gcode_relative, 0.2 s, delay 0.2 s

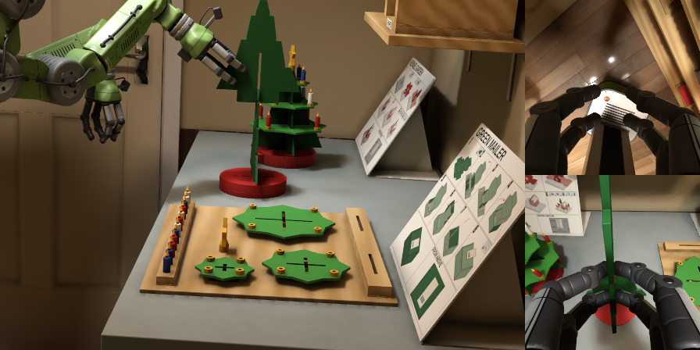R 620 -161 275, 71 -37 -60, -48 -88 -2, 0, tips 18 -8 144, 18 6 143, -18 7 144, -18 -7 143. L 440 200 63, -1 0 -100, 35 -94 0, 26, tips 18 21 146, 18 -21 147, -18 -21 147, -18 21 147. Base. Camera -411 -1868 578, 53 81 -26, 84 -53 6

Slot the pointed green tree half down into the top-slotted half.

T1 G91 G1 X0.7 Y-0.5 Z-27.1
T2 G91 G1 X0.0 Y0.0 Z0.0 A0.0 B0.0 C0.0 S26.2
